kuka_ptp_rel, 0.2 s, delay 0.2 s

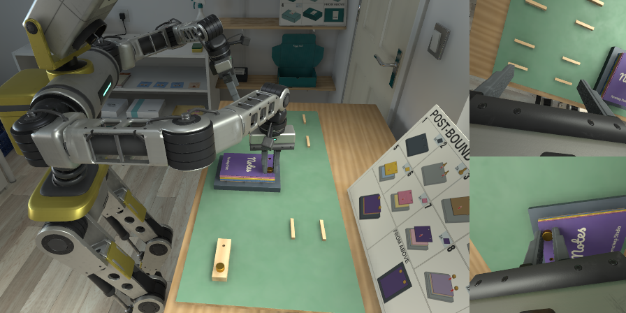R joints 96 19 -100 75 -83 84 147, 518 -78 60, 0 0 -100, -100 3 0, 17. L joints 87 55 -70 119 -101 97 60, 443 214 157, 34 0 -94, -2 -100 0, 110. Torso joints 407. Base. Camera 394 -793 615, 3 81 -58, 100 -5 -2

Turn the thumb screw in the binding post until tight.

R: PTP_REL {A1 -0.07, A2 -0.06, A3 -0.01, A4 0.00, A5 -0.06, A6 -0.05, A7 0.52}
R: GRIP(31.6)
